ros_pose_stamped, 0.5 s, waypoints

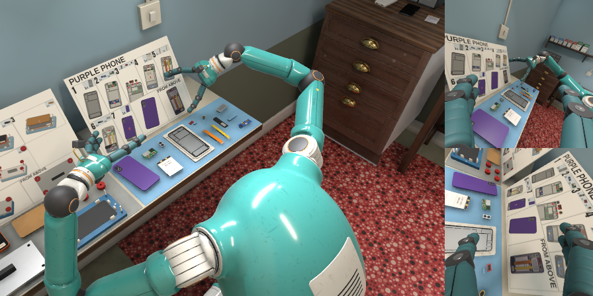R 589 -159 171, 42 70 -58, 85 -7 53, 126, tips 0 -75 146, 12 74 147, -12 74 147. L 446 179 265, 42 -91 -7, -85 -42 31, 126, tips 0 75 145, 12 -74 147, -12 -74 147. Base. Camera -226 504 967, 47 -52 -72, -71 -70 4
right_pose: {position: {x: 0.5890, y: -0.1586, z: 0.1709}, orientation: {x: -0.573, y: -0.678, z: -0.454, w: 0.075}}
right_gripper: {position: 0.1261}
right_thumb: {thumb_x: 0.0000, thumb_y: -0.0750, thumb_z: 0.1456}
right_index: {index_x: 0.0115, index_y: 0.0737, index_z: 0.1467}
right_middle: {middle_x: -0.0115, middle_y: 0.0737, middle_z: 0.1467}
left_pose: {position: {x: 0.4462, y: 0.1787, z: 0.2654}, orientation: {x: 0.670, y: -0.292, z: 0.510, w: 0.454}}
left_gripper: {position: 0.1261}
left_thumb: {thumb_x: 0.0000, thumb_y: 0.0752, thumb_z: 0.1454}
left_index: {index_x: 0.0115, index_y: -0.0741, index_z: 0.1465}
left_middle: {middle_x: -0.0115, middle_y: -0.0741, middle_z: 0.1465}
base: {forward: 0.0000, left: 0.0000, turn_left: 0.000}

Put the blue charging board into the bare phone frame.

right_pose: {position: {x: 0.5000, y: -0.1643, z: 0.1801}, orientation: {x: -0.662, y: -0.664, z: -0.246, w: 0.245}}
right_thumb: {thumb_x: 0.0000, thumb_y: -0.0749, thumb_z: 0.1456}
right_index: {index_x: 0.0115, index_y: 0.0736, index_z: 0.1468}
right_middle: {middle_x: -0.0115, middle_y: 0.0736, middle_z: 0.1468}
left_pose: {position: {x: 0.4463, y: 0.1788, z: 0.2652}, orientation: {x: 0.670, y: -0.292, z: 0.510, w: 0.454}}
base: {forward: -0.0001, left: 0.0001, turn_left: 0.000}
